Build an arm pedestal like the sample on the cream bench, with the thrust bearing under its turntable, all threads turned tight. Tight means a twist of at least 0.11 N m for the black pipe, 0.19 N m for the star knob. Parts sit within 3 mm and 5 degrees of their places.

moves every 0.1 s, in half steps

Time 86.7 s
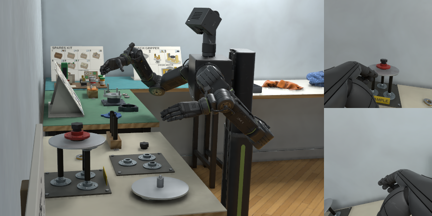C512 R441574804501541409400500499080t513490603i518589604m503590605r489590602l476588586e496607891 L511600679434560545571530564080t513510603i518411604m503411605r489410602l476412586e603626713

R503498501 L503498501
R503496501 L503496501
R503486501e500486500 L503486501e500486500
R503470501e500472500 L503470501e500472500
R503454501e500456500 L503454501e499456498
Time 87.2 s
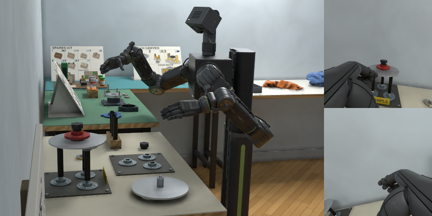C512 R441572804501542409400500499080t513490603i518589604m503590605r489590602l476588586e496604891 L511598679434561545571530564080t513510603i518411604m503411605r489410602l476412586e603623712

R503442501e496446500 L503442501e500448494
R503438501e495444498 L501438502e500446494
R503442501e497446499 L500442500e500446496
R502444499e497446499 L500444500e499446498
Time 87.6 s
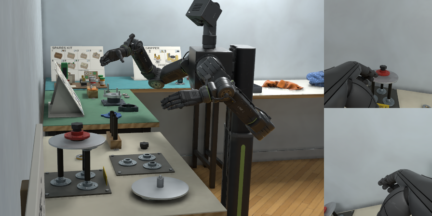C512 R441562804501542409400500499080t513490603i518589604m503590605r489590602l476588586e496595891 L511587679434561545571530564080t513510603i518411604m503411605r489410602l476412586e603614711

R501446502e500446500 L503446501e500448500
R501446502e500448500 L503448501e501448502
R503448501e500450500 L503448501e501450502
R503450501e502450499 L503450501e501450502
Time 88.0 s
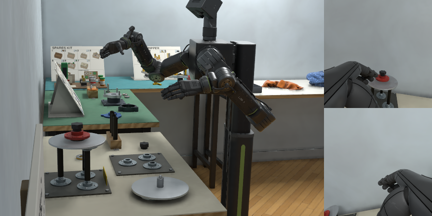C512 R441552804501542409400500499080t513490603i518589604m503590605r489590602l476588586e495586891 L511578679434561545571530564080t513510603i518411604m503411605r489410602l476412586e603605711

R503450501e503450501 L503450501e501450502
R503448501e501448502 L503448501e501450502
R503448501e500448500 L503448501e500450500
R503452501e502452499 L503452501e499452503
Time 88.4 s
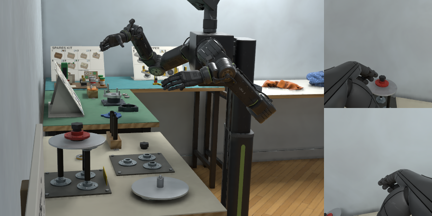C512 R441544804501542409400500499080t513490603i518589604m503590605r489590602l476588586e496577891 L511570679434561545571530564080t513510603i518411604m503411605r489410602l476412586e603596711

R503462501e507458501 L503462501e499456509
R503476501e507472501 L503476501e499470509
hold
hold
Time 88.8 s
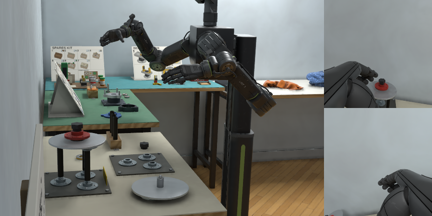C512 R441539804501542409400500499080t513490603i518589604m503590605r489590602l476588586e497572891 L511565680434560545571530564080t513510603i518411604m503411605r489410602l476412586e603591713

hold
hold
B499500505
B497501515
B495503528
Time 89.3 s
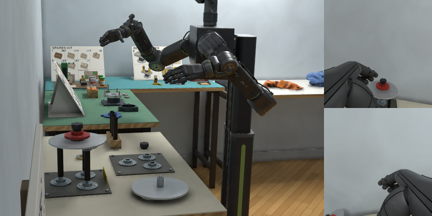C512 R441539802503541409400500497080t513490603i518589604m503590605r489590602l476588586e495572889 L514565679433561543570530566080t513510603i518411604m503411605r489410602l476412586e605591713

B492504541
B490505553
L504500498 B488506563
B487506569
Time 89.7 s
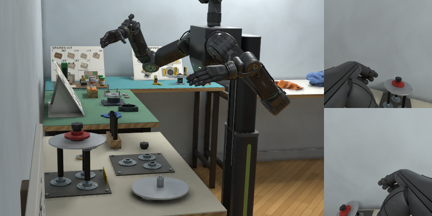C512 R446539780517541411402500481080t513490603i518589604m503590605r489590602l476588586e485572876 L536565670427561533559530575080t513510603i518411604m503411605r489410602l476412586e621591718

B486506573
B486506575
B486506574
B487506569
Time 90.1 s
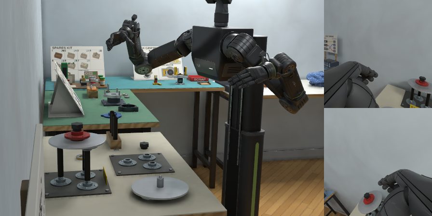C512 R458539751536542417408500460080t513490603i518589604m503590605r489590602l476588586e475572853 L571565664422560516540530587080t513510603i518411604m503411605r489410602l476412586e642591730

B489506563
B490505554
B492504543
B494503531
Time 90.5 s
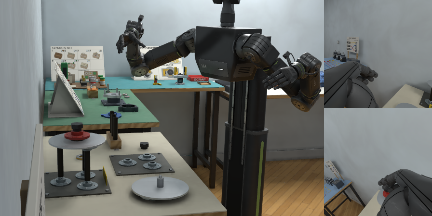C512 R471539732550542424416500445080t513490603i518589604m503590605r489590602l476588586e471572835 L597565664420560503525530592080t513510603i518411604m503411605r489410602l476412586e656591741

B497502518
hold
hold
hold
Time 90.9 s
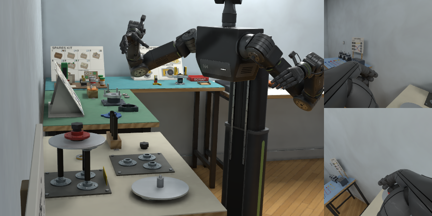C512 R474539728552542425418500443080t513490603i518589604m503590605r489590602l476588586e471572831 L602565665420560500522530593080t513510603i518411604m503411605r489410602l476412586e659591743

hold
hold
hold
hold
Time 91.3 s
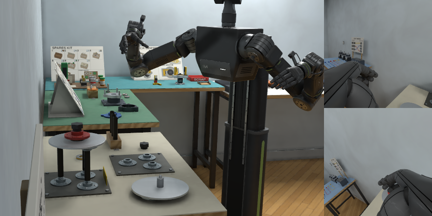C512 R474539728552542425418500443080t513490603i518589604m503590605r489590602l476588586e471572831 L601565665420561500523530593080t513510603i518411604m503411605r489410602l476412586e659591743

Ri499500500m500490501r500495501l500499500
Ri497500500m500463490r500472498l501485506
Ri496500500m501451469r501448478l504459500
Ri496500500m502465462r502455460l506448478
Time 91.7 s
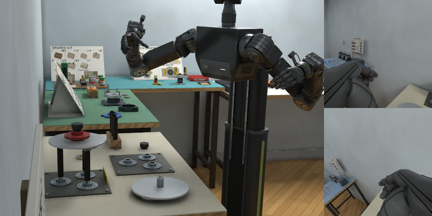C512 R474539728552542425418500443068t513490603i515589604m504551593r491557598l478568592e471572831 L601565665420561500523530593080t513510603i518411604m503411605r489410602l476412586e659591743

Rm501485472r500477459l504465462
Rl502488468
Rm500498494l500501485
Rr501499497l500500495
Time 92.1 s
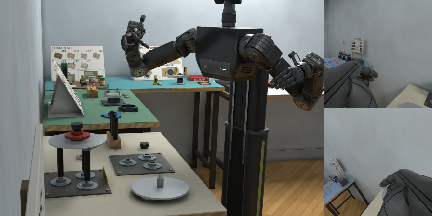C512 R474539728552542425418500443060t513489603i513589604m505536565r491534557l482533553e471572831 L601565665420561500523530593080t513510603i518411604m503411605r489410602l476412586e659591743

Rr501500498l500500497
Li499500500m500510501r500506501l500501500
Li497500500m500536490r500528499l501515506
Li496500500m501549469r501551479l504541500
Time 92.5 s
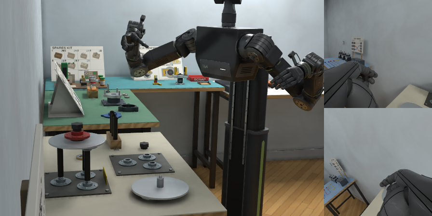C512 R474539728552542425418500443060t513489603i513589604m505536563r492534555l482533550e471572831 L601565665420561500523530593079t513510603i516411604m503427604r489421603l477417588e659591743

Li496500500m502536462r502546457l506552478
Lm501515472r499523460l504535462
Lr500505478l502512468
Lm500501494r500500492l500499485
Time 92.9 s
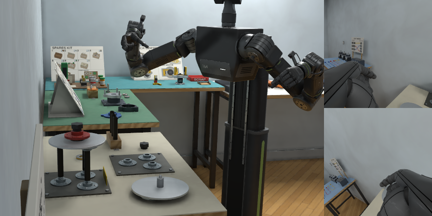C512 R474539728552542425418500443060t513489603i513589604m505536563r492534555l482533550e471572831 L601565665420561500523530593061t513511603i513411604m505463566r491466560l482468556e659591743

Lr501500496l500500495
Lr501500498l500500497
R505498502498498496500
R512498504498496486500
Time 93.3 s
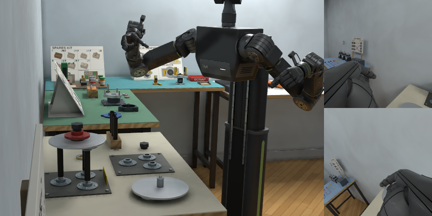C512 R474539728553541425418500443060t513489603i513589604m505536563r492534555l482533550e471572831 L601565665420561500523530593061t513511603i513411604m505463563r492466556l482467551e659591743

R521496504496492474500e501500508
R530494505495488461500e501498513
R536490509494484448500e501496517
R541484511494482433500e503500518
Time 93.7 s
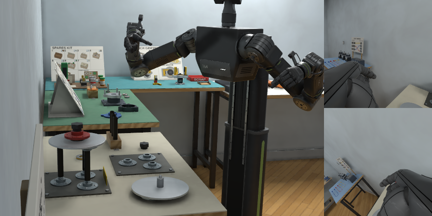C512 R479538729564527428423515437060t513489603i513589604m505536563r492534555l482533550e471572833 L601565665420561500523530593061t513511603i513411604m505463563r492466556l482467550e659591743

R544476516493480421500e505500522
R541466520493480405500e505498528
R532458526496478391500e506498530
R519448529499478377500e506498530
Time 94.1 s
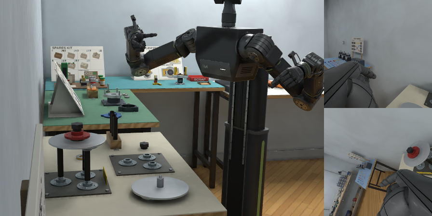C512 R486531732576486436448547429060t513489603i513589604m505536563r492534555l482533550e472571838 L601565665420561500523530593061t513511603i513411604m505463563r492466556l482467550e659591743

R500442530502478365500e508498534
R478442531506480354500e509498533
R453446528509480345500e510498535
R428456526511480335500e511496537
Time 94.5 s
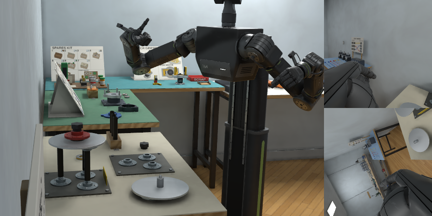C512 R483520737546432443509568427060t513489603i513589604m505536563r492534555l482533550e473571844 L601565665420560500523530593061t513511603i513411604m505463563r492466556l482467550e659591743

R405472522515482327500e511496537
R387494519519482321500e512494538
R377522517519482317500e514494538
R374552516520484314500e514490538
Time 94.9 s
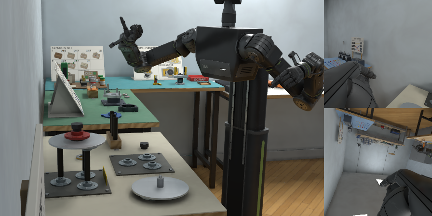C512 R462517740473428437573527437060t513489603i513589604m505536563r492534555l482533550e475569850 L601565665420560500523530593061t513511603i513411604m505463563r492466556l482467550e659591743

R382580514520484314500e514490538
R396604515521486316500e513488536
R416620518519490317500
R439630521517494322500e512486534
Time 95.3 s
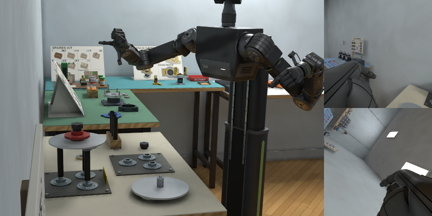C512 R442535742432495427565450443060t513489603i513589604m505536563r492534555l482533550e477567856 L601565665420560500523530593061t513511603i513411604m505463563r492466556l482467550e659591743

R464634524517496328500e511484532
R483650522525502336500e509492522
R491682525547512370500e506500508
R499706535571512410500e504510498
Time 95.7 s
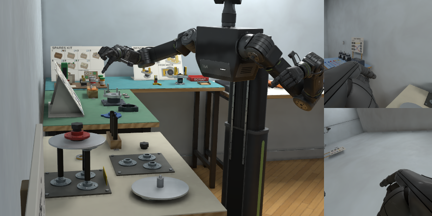C512 R437564746461562432498426433060t513489603i513589604m505536563r492534555l482533550e479565860 L601565665420561500523530593061t513511603i513411604m505463563r492466556l482467550e659591743

R512708549583502439500e501512493
R527686560581492455500e501512491
R540656564573486461500e499508492
R544624564562482468500e499506492
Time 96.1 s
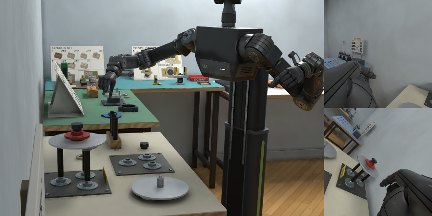C512 R442599756487594470482468407060t513489603i513589604m505536563r492534555l482533550e479567860 L601565665420561500523530593061t513511603i513411604m505463563r492466556l482467550e659591743

R539594562554478478500e497504493
R529568555543478489500e498502496
R518548544533480495500e498502496
R512526528521486498500e499502498
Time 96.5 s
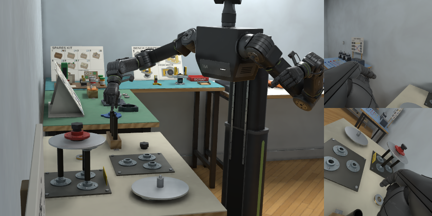C512 R448613767499600496491496400060t513489603i513589604m505536563r492534555l482533550e479568859 L601565665420561500523530593061t513511603i513411604m505463563r492466556l482467550e659591743

R506512515
hold
hold
hold
R502502499t500502501i500493502
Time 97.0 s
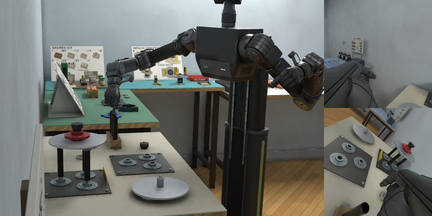C512 R448615769500600500495500400060t513489603i513589604m505536563r492534555l482533550e479568859 L601565665420561500523530593061t513511603i513411604m505463563r492466556l482467550e659591743

R503506501t500508501i500487501
R503510501t500512501i500485501
R503510501t500511501i500489500
R503510501i500490500
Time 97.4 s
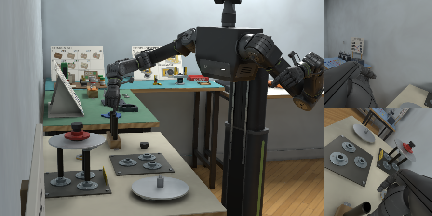C512 R448617769500600500495500400041t513500606i513573605m505536563r492534555l482533550e479569859 L601565665420561500523530593061t513511603i513411604m505463563r492466556l482467550e659591743

R501510502t500504499i500495500
R500508500t500504498i500496500
R502508499t500507499
R503506501t500499500i500498500
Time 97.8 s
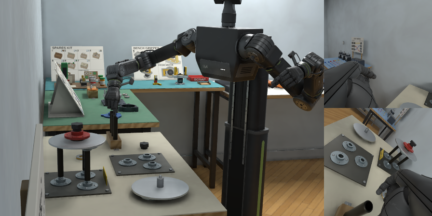C512 R448618769500600500495500400031t513507604i513566605m505536563r492534555l482533550e479569858 L601565665420561500523530593061t513511603i513411604m505463563r492466556l482467550e659591743

R503506501t500509500i501488498m500500499r500500499l501500499
R501506502t500502500i500499500m500501500r500500501l501500500
R503506501t500504500i500503500r500500501
Rt500501500
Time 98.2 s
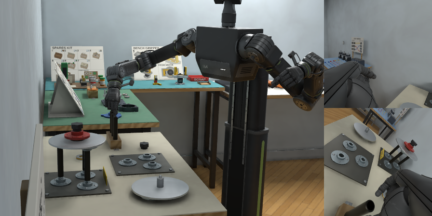C512 R449619769500600500495500400026t513511605i513563605m505537562r492534556l483533550e480570858 L601565665420561500523530593061t513511603i513411604m505463563r492466556l482467550e659591743

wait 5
R501498502
hold
hold
hold
R503510501t500506500i500495500
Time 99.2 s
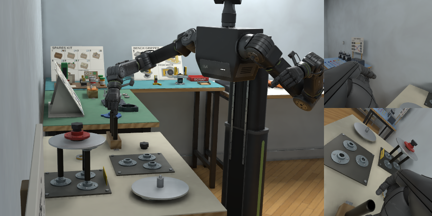C512 R449620769500600500495500400026t513513605i513566605m505537563r492534556l483533550e480570859 L601565665420561500523530593061t513511603i513411604m505463563r492466556l482467550e659591743

R503522501
R502528499t500506500
R500528500t500505500i500496500
R500524500t500505500i500496500
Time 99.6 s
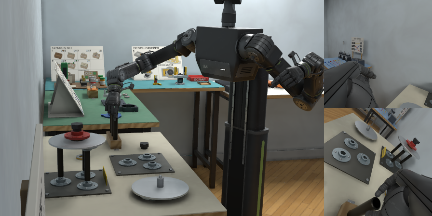C512 R449624769500600500495500400016t513520605i513560605m505537563r492534556l483533550e480571858 L601565665420561500523530593061t513511603i513411604m505463563r492466556l482467550e659591743

R503520501t500505500i500496500
R503512501t500505500i500496500
Rt499505500i499496500
Rt500505500i500496500
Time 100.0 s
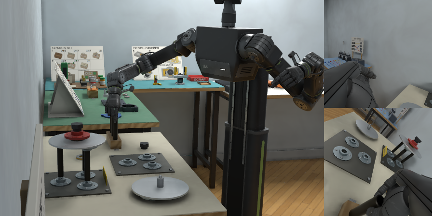C512 R449626769500600500495500400009t513525605i513556606m505537563r492534556l483533550e481572858 L601565665420561500523530593061t513511603i513411604m505463563r492466556l482467550e659591743

Rt500503499i500498499
Rt501510497i501491498m500500498r500500498l500500499
Rt501516494i502484495m500500497l500500498
Rt502518494i503482494r500500497
Rt502518494i503482494m500500497l501500498
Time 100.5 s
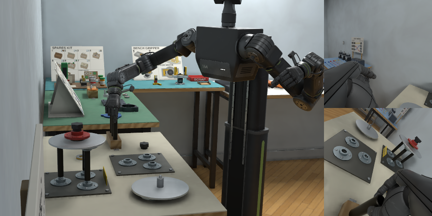C512 R449627769500600500495500400006t513527604i513555605m505537560r492534553l482533548e481572858 L601565665420561500523530593061t513511603i513411604m505463563r492466556l482467550e659591743

Rr500500498l501500498
Rt501515495i501485495m500500497r500500498
Rt501510497i501490497r500500498l500500498
Rt501508498i501492498m500500497r500500498l500500498
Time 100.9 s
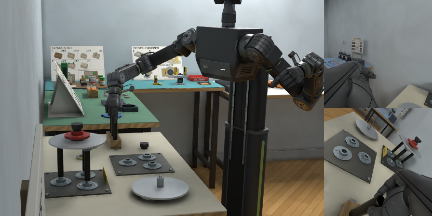C512 R449626769500600500495500400007t513526605i513555605m505537557r492534551l483533546e481572858 L601565665420561500523530593061t513511603i513411604m505463563r492466556l482467550e659591743

R500488500r500500498l500500498 L496502500497504499500
R500466500m500500498r500500498 L488508498492508497500
R500438500m500500498r499501498l500501499 L477516497484516494500
R503416501 L466522497476522490500
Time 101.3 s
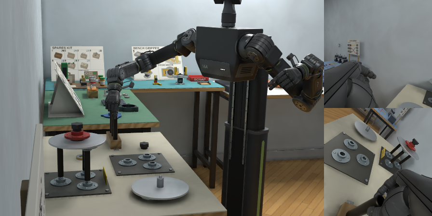C512 R449620769500600500495500400007t513526605i513555605m505537554r492534548l482534544e480571858 L599567664422562501529534589061t513511603i513411604m505463563r492466556l482467550e658592742

R504414498500498500500t501510497i501491497 L460526497471526488500
R507428495500494500500t501512497i501489497r500501499l500501499 L455528497469528489500
R516446480500488500500t502513496i502487496 L454528498469530489500
R529462460500480500500t501515495i502486496r500501499l500501499 L454530498469532487500
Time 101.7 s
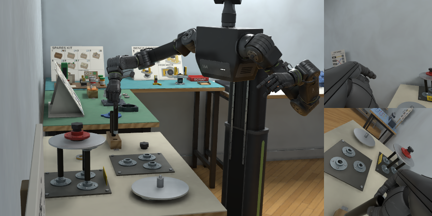C512 R450608767500600500499500400007t513527605i513555605m505537553r492535547l482535543e478567858 L591572664427568502546547575061t513511603i513411604m505463563r492466556l482467550e655595738

R546472433500470500500t502517494i503484495r500501499 L454530498469532487500
R559480413499462498500t502518494i503482494m500501499 L455530497469530487500
R569488400499458498500 L455528497467530488500
R573494396500456500500e480528396 L454528498467530488500
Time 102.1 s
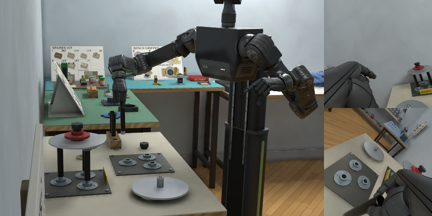C512 R460606752500600500521500402007t513527605i514555605m505538552r492536547l482535543e475572846 L582577663432574502562556555061t513511603i513411604m505463563r492466556l482467550e652597732

R575500395498454501500e478512394 L454528498467530488500
R573502396498454501500e481502391 L454528500469530487500
R573506396498454501500e482492388 L454530500469530487500
R573508396498454501500e490490383 L454528500469530487500
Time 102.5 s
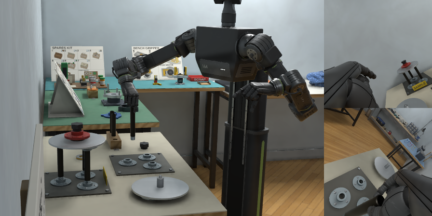C512 R472607733500600500547500412007t513527605i514555605m505538552r492536547l482535543e471573827 L574583663438579499575559531061t513511603i513411604m505463563r492466556l482467550e650598726

R573512396498454501500e496482380 L454528500469530487500
R572516396498456501500e507488378 L454528500469530487500
R568520402498458501500e515486379 L452528500469532487500
R564522410500460500500e523486384 L452528500468532490500
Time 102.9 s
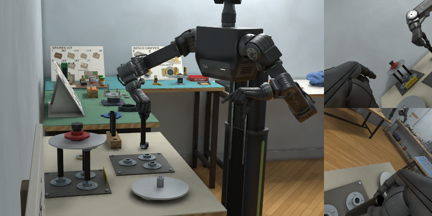C512 R484610715500600500569500428007t513527605i514555605m505538552r492536547l482535543e471571806 L566588662444583495582556505061t513511603i513411604m505463563r492466556l482467550e647598719

R558524420498464501500e530488394 L453528502468530490500
R550526432498468501500e535494407 L453528502467530488500
R538528450498474501500e534498425 L453528502469530487500
R526532468497480499500e525496446 L453528502469530487500
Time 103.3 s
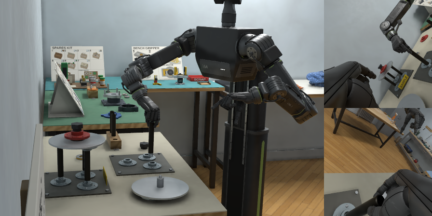C512 R492615703500600501581500442007t513527605i514555605m505538552r492536547l482535543e477569789 L557594661448585489585549479061t513511603i513411604m505463563r492466556l482467550e645597711

R515526483497488499500e514492466 L453528502469530487500
R506516493498494501500 L453528502467530488500
Rt503518494 L453528502467530488500
L453528502467530488500
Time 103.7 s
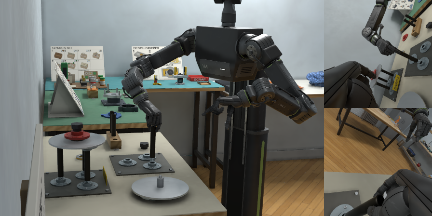C512 R493619701500600500584500445007t513527605i514555605m505538552r492536547l482535543e478568785 L549599661452585481582537455061t513511603i513411604m505463563r492466556l482467550e641595703

L453528502469530487500
L453528502469530487500e482470442
L454528500469530487500e484466440
L455528501469530489500e478472446
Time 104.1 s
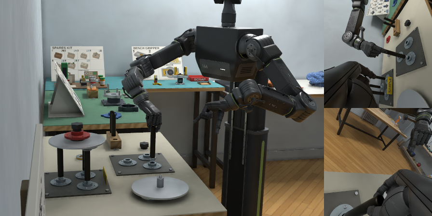C512 R493619701500600500584500445007t513527605i514555605m505538552r492536547l482535543e478568785 L541605660454585474574520436061t513511603i513411604m505463563r492466556l482467550e638591694

L460526502470528491500
L462522503473526492500
L467520503477522492500
L470516502480518493500
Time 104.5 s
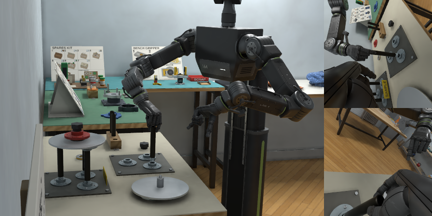C512 R493619701500600500584500445007t513527605i514555605m505538552r492536547l482535543e478569785 L534609660454583468564505423061t513511603i513411604m505463563r492466556l482467550e632589687

L479512502484514494500
hold
hold
hold
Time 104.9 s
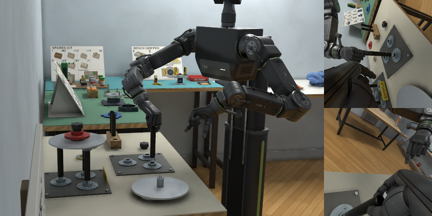C512 R493619701500600500584500445007t513527605i514555605m505538552r492536547l482535543e478569785 L532610660454582465560500420061t513511603i513411604m505463563r492466556l482467550e630588686

hold
hold
Rt504518494
R500496504 L500498506
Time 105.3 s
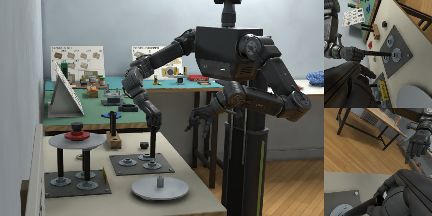C512 R493619701500600500584500445007t514527605i514555605m505538552r492536547l482535543e478569785 L532610660454582465560500420061t513511603i513411604m505463563r492466556l482467550e630588686

hold
hold
hold
hold
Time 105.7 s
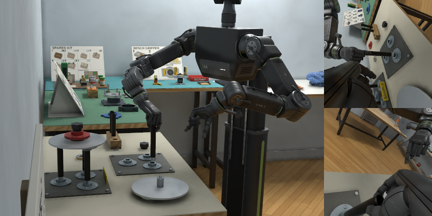C512 R493618701500600500584500445007t515527605i514555605m505538552r492536547l482535543e478568786 L532610660454582465560500420061t513511603i513411604m505463563r492466556l482467550e630588686

R500504504496500502500
R499508507494500502500t501518494
R499512507494500502500
R500512506
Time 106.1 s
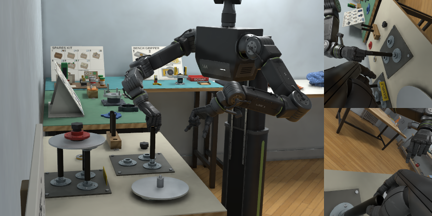C512 R493620702499600497584499445007t515527605i514555605m505538552r492536547l482535543e478570787 L532610660454582465560500420061t513511603i513411604m505463563r492466556l482467550e630588686

R503508501502500499500
R502502499506506498500
R502500499506544498500
R501502502504586498500
